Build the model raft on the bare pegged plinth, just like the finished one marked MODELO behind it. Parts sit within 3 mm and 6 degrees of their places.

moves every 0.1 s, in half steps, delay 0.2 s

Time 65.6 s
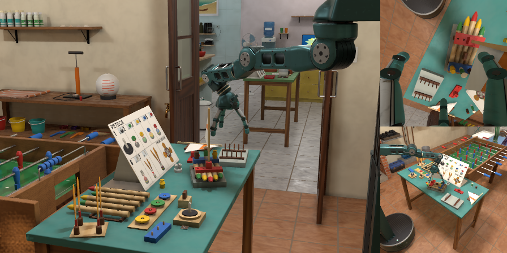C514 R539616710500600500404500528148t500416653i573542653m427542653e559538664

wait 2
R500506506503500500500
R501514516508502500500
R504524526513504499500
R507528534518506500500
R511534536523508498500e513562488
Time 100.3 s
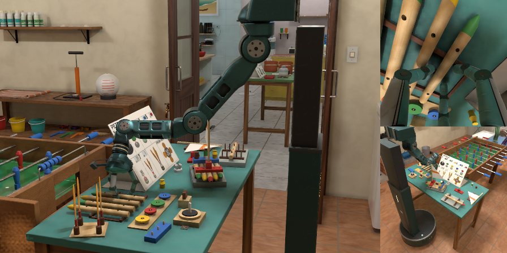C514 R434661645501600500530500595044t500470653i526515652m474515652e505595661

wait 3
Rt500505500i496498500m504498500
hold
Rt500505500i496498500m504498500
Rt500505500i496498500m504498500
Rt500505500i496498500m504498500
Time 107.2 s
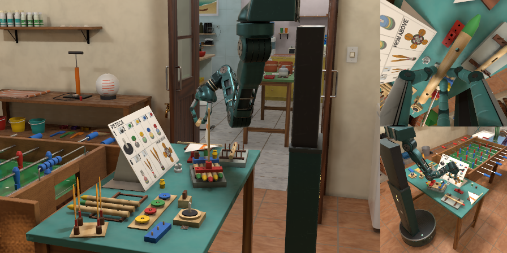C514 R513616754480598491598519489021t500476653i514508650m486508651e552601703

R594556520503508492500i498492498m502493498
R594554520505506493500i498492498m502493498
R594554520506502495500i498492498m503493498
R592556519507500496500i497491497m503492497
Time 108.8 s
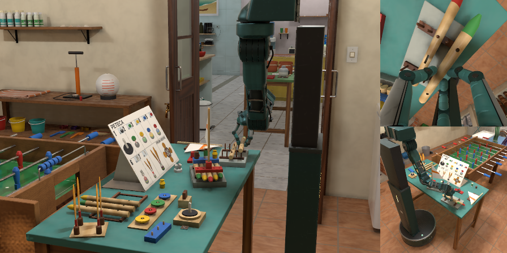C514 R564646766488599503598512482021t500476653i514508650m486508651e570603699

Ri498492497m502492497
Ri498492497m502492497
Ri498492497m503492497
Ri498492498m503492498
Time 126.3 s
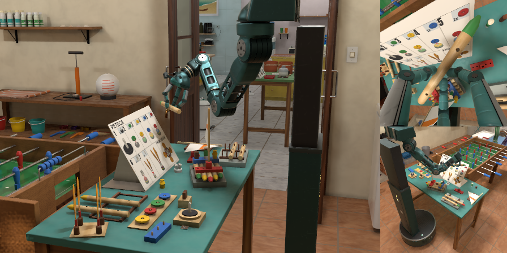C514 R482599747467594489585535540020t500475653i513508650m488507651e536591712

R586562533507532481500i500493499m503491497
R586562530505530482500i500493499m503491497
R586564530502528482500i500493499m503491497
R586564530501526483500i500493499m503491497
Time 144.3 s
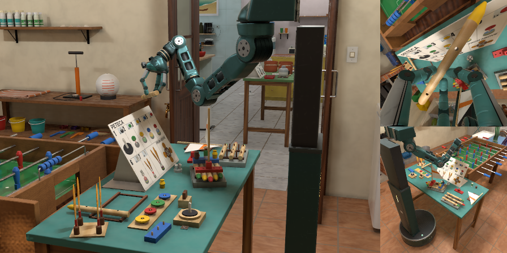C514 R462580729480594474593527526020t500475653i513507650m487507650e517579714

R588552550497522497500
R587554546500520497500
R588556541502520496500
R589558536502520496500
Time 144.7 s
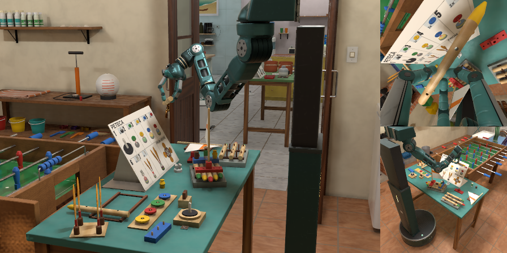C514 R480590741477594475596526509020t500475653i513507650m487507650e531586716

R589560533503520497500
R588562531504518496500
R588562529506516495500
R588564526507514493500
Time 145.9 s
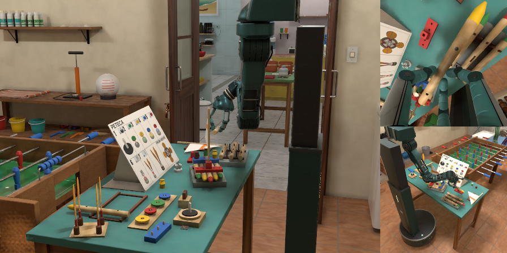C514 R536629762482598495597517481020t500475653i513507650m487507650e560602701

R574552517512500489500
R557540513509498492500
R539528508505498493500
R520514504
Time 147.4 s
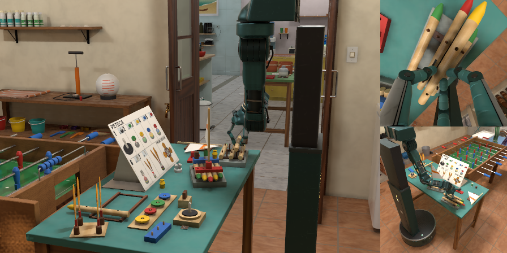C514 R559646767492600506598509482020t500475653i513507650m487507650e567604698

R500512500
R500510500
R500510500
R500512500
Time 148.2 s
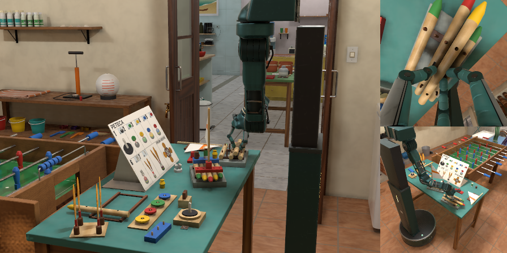C514 R559651767491599506598510481020t500475653i513507650m487507650e567604697

Rt500512495i494497496m508495495
Rt500506497i501500499m500500498
R499500501t500499499i509505502m491505501
Rt500496499i513507503m487508502
Rt500496500i513508503m487508503
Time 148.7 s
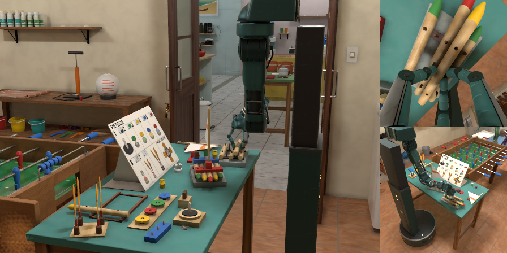C514 R559651767491599506598510481021t500474653i513508649m487508650e567604697

Ri508504502
Ri503502500
hold
Ri499500500
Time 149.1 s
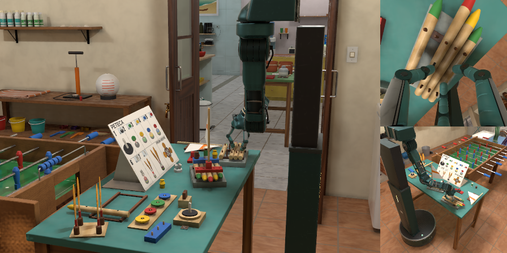C514 R558650767491599506598510481042t500471652i526515652m476514652e567604697

Rm497502501
R499502499
R497502500m496502502
hold
R497502500
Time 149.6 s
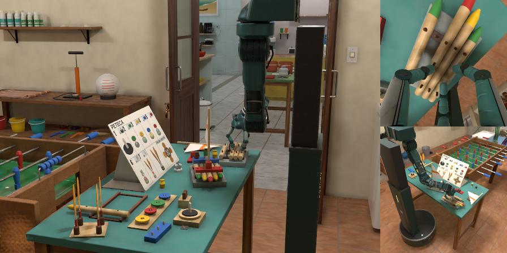C514 R558650767491599506598510481042t500470653i526515652m475514652e567604697

R496502498
hold
R497494500
R494478500497498500500
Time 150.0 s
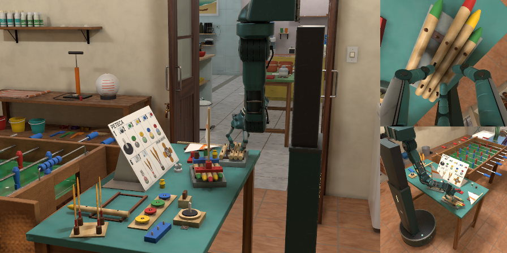C514 R558650767491599506598510481043t500470653i526515652m474515653e566604697

R481456503493496501500m499500500
R462440505483492502500m502499499
R437434505476492500500
R419436503472494496500m502499499
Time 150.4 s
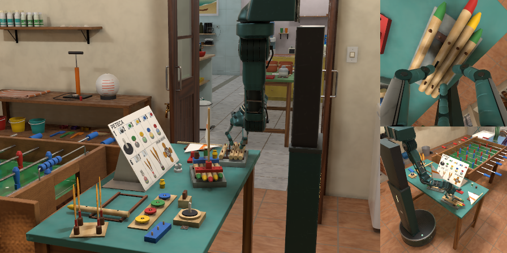C514 R556646767491600504598509482045t500470653i526515652m472516654e566603699

R407442498471498494500
R400448493472502493500
R397452488476504492500
R396458483479502492500
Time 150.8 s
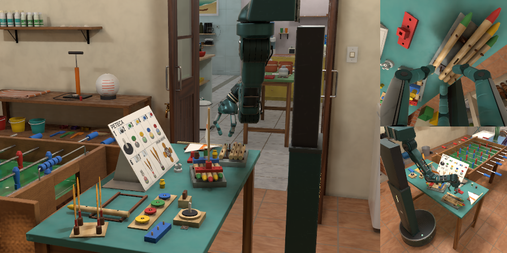C514 R541633767494599484599504485043t500470653i526515652m474515652e560596710

R398460479482502492500
R397464475483500493500
R398466471485498495500
R398468465486496496500
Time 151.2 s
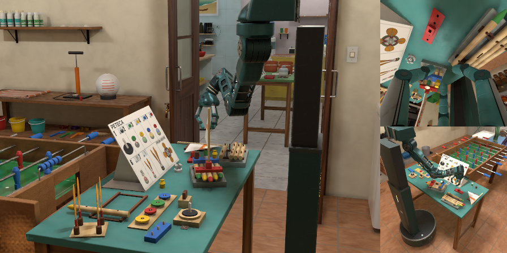C514 R522624764499596471599496484043t500470653i526515652m474515652e548590717

R402466459489494499500
R402468454489492499500
R406468450489490502500
R409468444489486502500
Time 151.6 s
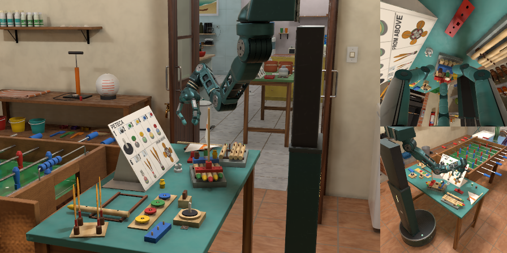C514 R498616755505591460599489487043t500470653i526515652m474515652e535585718

R413470439490484504500
R414470435490480504500
R419470431491478505500
R423470427490476507500
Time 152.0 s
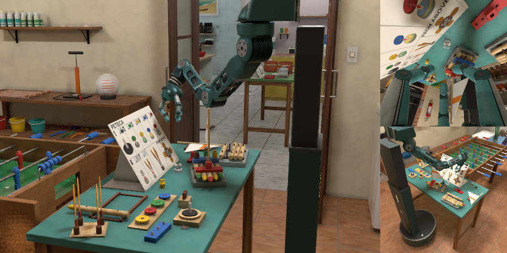C514 R480610743508588453599489498043t500470653i526515652m474515652e524581717

R428472420490474507500
R431474417491472508500
R435476413492470510500
R438478408492468510500
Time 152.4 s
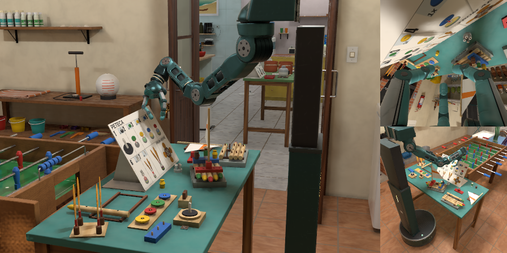C514 R464603727514585449599493516043t500470653i526515652m474515652e513577712

R441482405495468510500
R447486402495468510500
R453492400498468510500
R456496397501466510500
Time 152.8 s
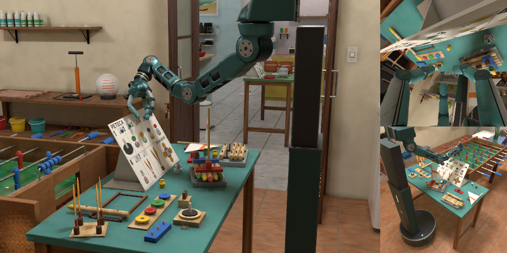C514 R451599708520584449592500538043t500470653i526515652m474515652e503575705

R459504394504468510500
R463510393505470509500
R469520394509472510500
R472528394512472511500
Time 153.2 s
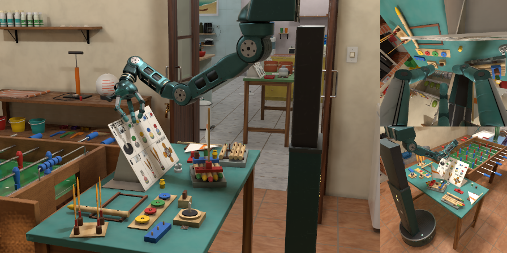C514 R443598689526585454582506557043t500470653i526515652m474515652e495575693

R474534394515476511500
R474538397518478514500
R474546400519478515500
R474550402519480515500
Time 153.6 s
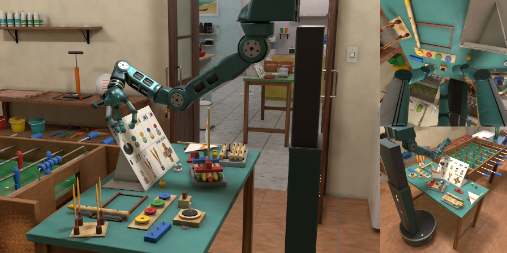C514 R436604664528591468567506574043t500470653i526515652m474515652e491577679

R471552405520480517500
R471554408519480518500
R467556409515478519500
R465558410512478522500
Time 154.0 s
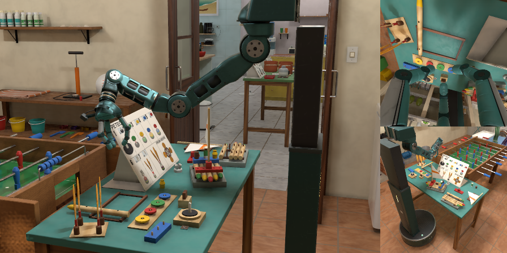C514 R431614644521597486554501584043t500470653i526515652m474515652e491580663

R465556416510478520500
R469554423506480519500
R472544436503482516500
R480534454502488511500
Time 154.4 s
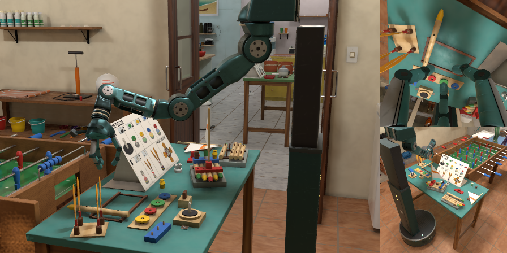C514 R424626625509600498540499592043t500470653i526515652m474515652e490580651

R487520471500492508500
R495510488
hold
hold
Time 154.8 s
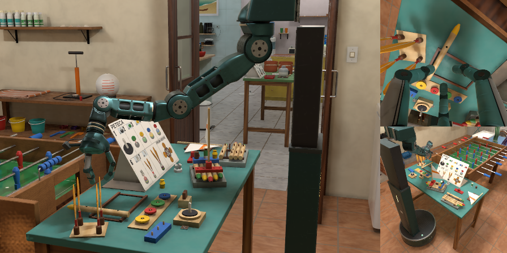C514 R420634615501600500530499595043t500470653i526515652m474515652e489577645

R500500500
hold
R500504500
R500516500e500516500
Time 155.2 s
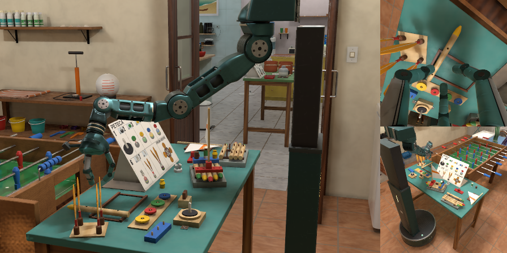C514 R419634614500600500530500595043t500470653i526515652m474515652e489577645

R500532500e500534500
R500546500e500546500
R500552500e500546500
R500552500e500544500
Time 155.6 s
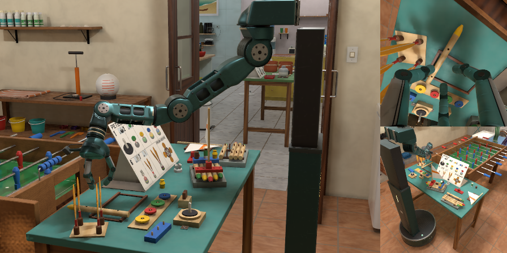C514 R420639614500600500530500595043t500470653i526515652m474515652e489580645

R500542500e500544500
R500526500e500540500
hold
hold
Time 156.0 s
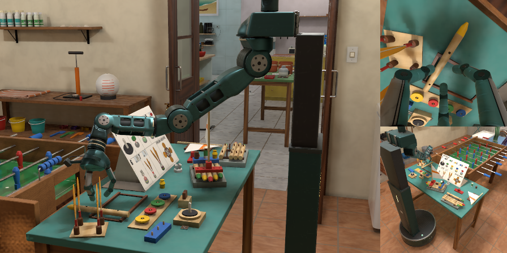C514 R420649614500600500530500595043t500470653i526515652m474515652e489589645

hold
hold
hold
R509502498
R520502495
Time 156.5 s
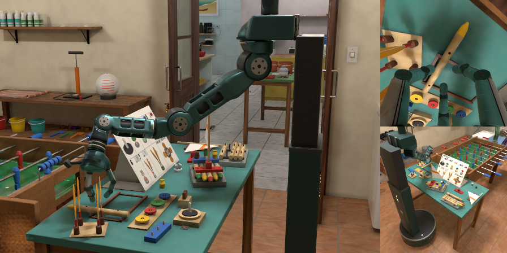C514 R420649614500600500530500595043t500470653i526515652m474515652e489592645

R526502493
R522500494
R514500498
hold
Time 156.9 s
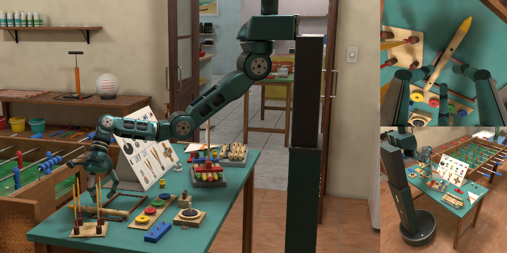C514 R423650613500600500530500595043t500470653i526515652m474515652e492596645

R500500500
hold
hold
hold
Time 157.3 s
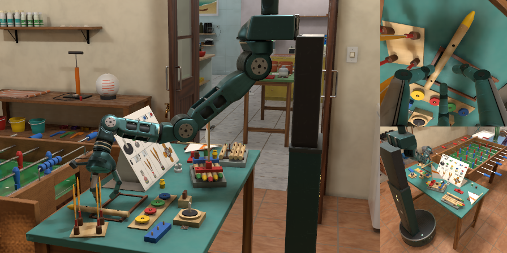C514 R424650613500600500530500595043t500470653i526515652m474515652e494598645

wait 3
R500518500
R500534500
R500542500
R500538500501500501500
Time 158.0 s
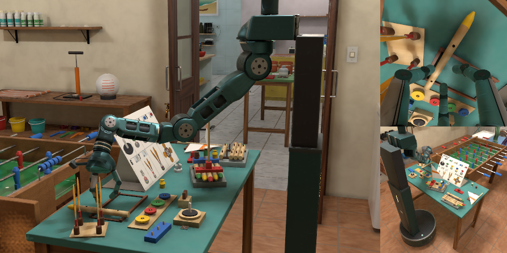C514 R424651613500600500530500595043t500470653i526515652m474515652e494598645

R500534500
R500528500
R500516500500500500500
hold
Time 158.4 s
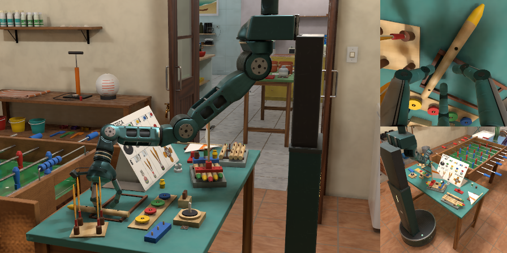C514 R424659613500600500530500595043t500470653i526515652m474515652e494598645

hold
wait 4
Rt500505500i496498500m504498500
hold
Rt500505500i496497500m504498500
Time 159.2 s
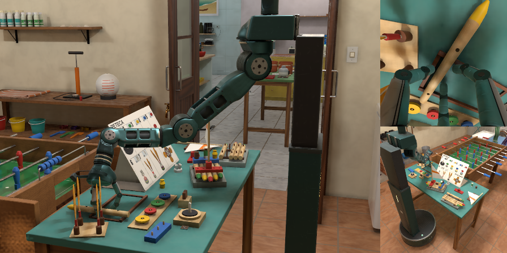C514 R424661613500600500530500595043t500470653i525515652m474515652e494598645

Rt500505500i496497500m504498500
Rt500505500i496497500m504498500
Rt500501500i496497500m504498500
Ri499500500m505497500
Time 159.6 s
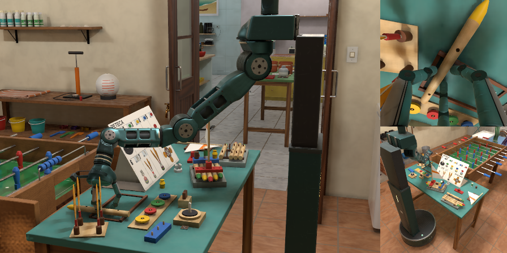C514 R424661613500600500530500595032t500476653i521512653m478513653e494598645

hold
Rm505497499
Rm506497499
Rt500502499i499499499m502499499
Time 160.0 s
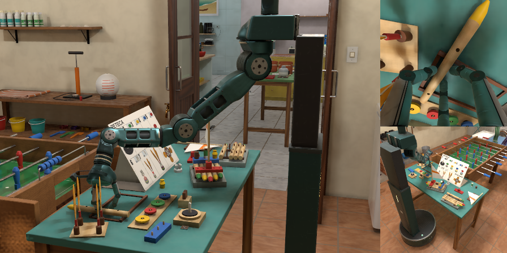C514 R424661613500600500530500595029t500475653i519511653m482511653e494598645

Rt500507497i494496497m506497497
Rt500511496i489493495m510494495
Rt500514495i486492494m514492493
Ri489494495m512493494
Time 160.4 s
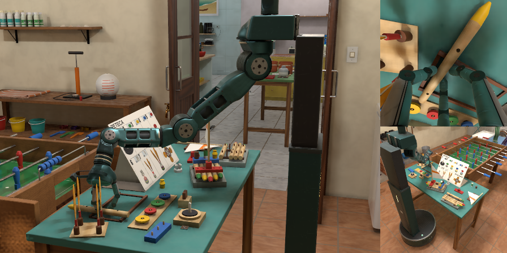C514 R424661613500600500530500595027t500476653i519511652m483510653e494598645

Ri493496497m509494495
Rt500514494i495496497m507495496
Ri495496497m506494496
Ri496496497m506494496
R500496500i496495497m506494496
R500486500i496495498m505493496e500484500
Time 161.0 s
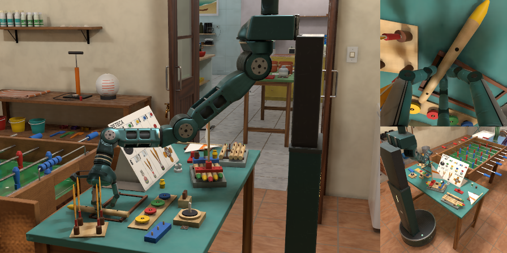C514 R424661613500600500530500595020t500475653i513508650m488507651e494598645

R500470500t500515494i496494498m505493496e500468500
R500454500i497494498m505493496e500458500
R501444501i497494497m505492496e500458500
R501446501i497493497m504492496e500456500
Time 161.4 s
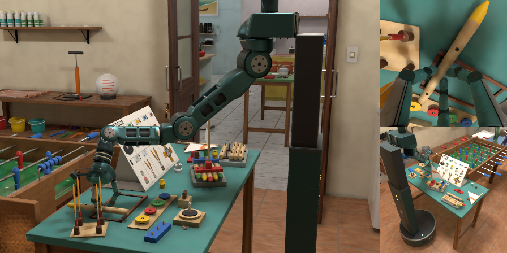C514 R424658613500600500530500595020t500475653i513508650m488507651e494595645

R500452500i497493498m504492497e500454500
R500456500i498493498m504491497e500454500
R500456500i498493498m504491497e500454500
R500456500i498493498m503491497e500454500
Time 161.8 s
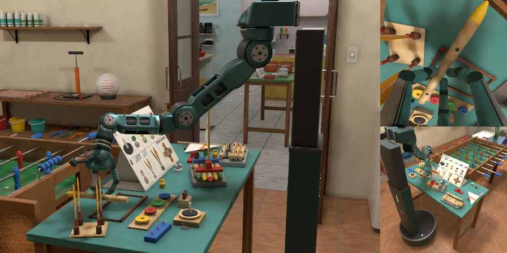C514 R425647613500600500530500595020t500475653i513508650m488507651e494585645

R500456500i498493498m503491497e500454500
R500462500i499493498m503491497e499454499
R500478500t500515493i499493498m503491497e499464499
R500492500i499492498m503491497
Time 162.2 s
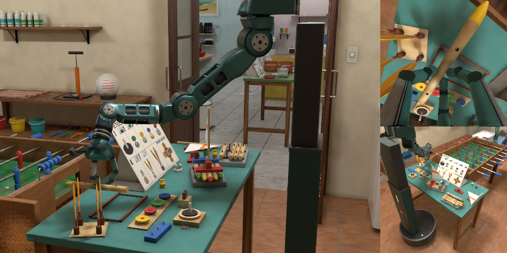C514 R424638613500600500530500595020t500475653i513508651m487507651e494576645

Ri499492498m503491497
Ri499492498m503491497
Ri499492498m503491497
Ri499492498m503491497
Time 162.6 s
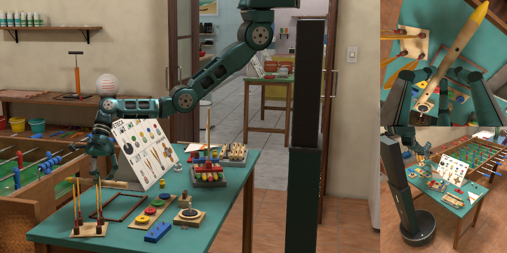C514 R424635613500600500530500595020t500475653i513508651m487507651e494571645

R501494507i499492498m503491497
R500482521501502499500i499492498m503491497
R499464538t500516493i500492498m503491497
R500448557500504497500i500492498m503491497
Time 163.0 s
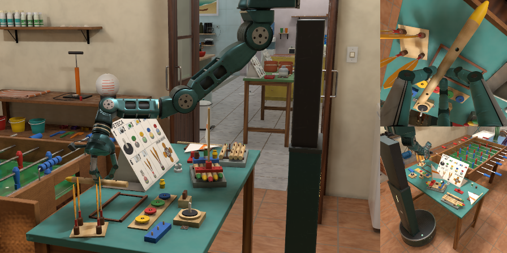C514 R425634614500600500530500595020t500475653i513508651m487507651e494572645

R505438571499504496500i500492498m503491497
R509432581496506496500i499492498m503491497
R513428586493506495500i500492498m503491497
R515426586488504495500i500492498m503491497
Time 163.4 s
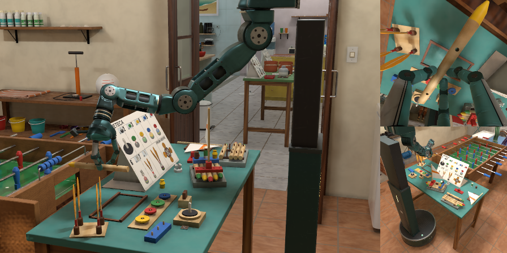C514 R425623626502600500533499595020t500475653i513508650m487507651e494573650

R517424587482504495500i500492498m503491497
R515426589476504497500i500492498m503491497
R514428590470504500500i500492499m503491497
R514432593467504503500i500492499m503491497
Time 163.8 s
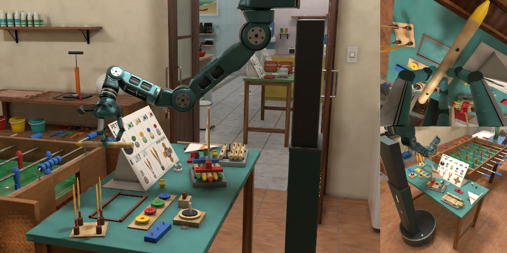C514 R428608644504599489536508593020t500475653i514508650m487507651e494573661

R515436597468506507500i500492499m503491497
R517442600473508508500i499492498m503491497
R522452602478510509500i499492498m503491497
R527460602484514509500i499492498m503491497
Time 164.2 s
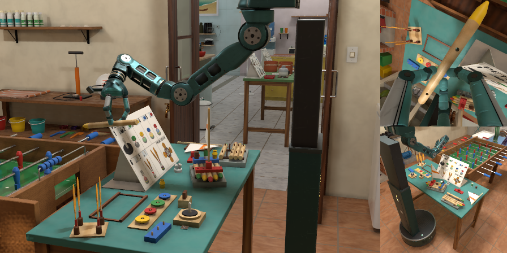C514 R430594663500595468539530587020t500475653i514508651m487507651e494571677

R533468602490516509500i499492498m503491497
R539476603495516510500i499492498m503491497
R546484602500518508500i499492498m503491497
R551490599502520509500i499492498m503491497
